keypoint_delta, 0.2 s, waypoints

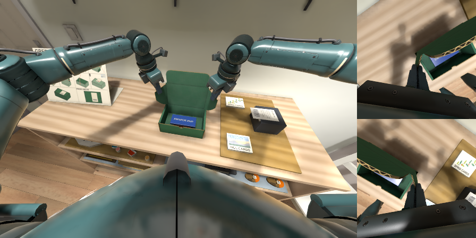R 155 333 409, -9 98 20, 84 -4 55, 2. L -91 333 458, 17 97 15, 55 3 -83, 2. Base. Head -1 49. Camera 513, 0 76 65, 100 0 0

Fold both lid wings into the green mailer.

R489501491502500509514499506 L506502487502499510491499512 B500500500
